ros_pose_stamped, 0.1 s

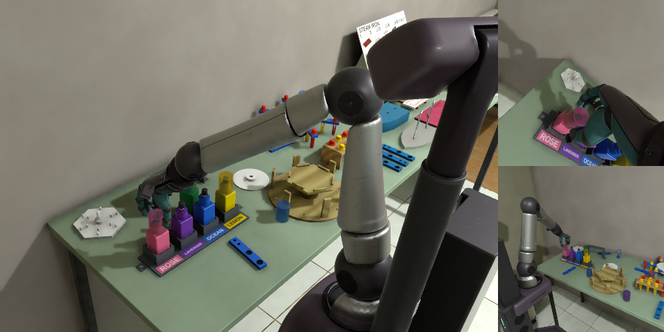R 534 146 136, 2 0 -100, 100 4 2, 50, tips 14 14 124, 23 78 125, 6 79 125, -10 41 58, -22 40 52. Base. Camera -188 667 880, 53 -63 -56, -74 -67 5
pose: {position: {x: 0.5337, y: 0.1463, z: 0.1359}, orientation: {x: 0.694, y: 0.720, z: 0.007, w: 0.007}}
gripper: {position: 0.0499}
thumb: {thumb_x: 0.0144, thumb_y: 0.0137, thumb_z: 0.1238}
index: {index_x: 0.0231, index_y: 0.0781, index_z: 0.1254}
middle: {middle_x: 0.0062, middle_y: 0.0791, middle_z: 0.1246}
ring: {ring_x: -0.0098, ring_y: 0.0412, ring_z: 0.0577}
little: {little_x: -0.0218, little_y: 0.0402, little_z: 0.0521}
base: {forward: 0.0000, left: 0.0000, turn_left: 0.000}

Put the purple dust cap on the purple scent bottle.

pose: {position: {x: 0.5261, y: 0.1216, z: 0.1631}, orientation: {x: 0.695, y: 0.719, z: 0.011, w: 0.009}}
gripper: {position: 0.0537}
thumb: {thumb_x: 0.0152, thumb_y: 0.0119, thumb_z: 0.1247}
index: {index_x: 0.0232, index_y: 0.0809, index_z: 0.1253}
middle: {middle_x: 0.0062, middle_y: 0.0801, middle_z: 0.1256}
ring: {ring_x: -0.0099, ring_y: 0.0402, ring_z: 0.0624}
little: {little_x: -0.0218, little_y: 0.0392, little_z: 0.0551}
base: {forward: 0.0000, left: -0.0001, turn_left: 0.000}
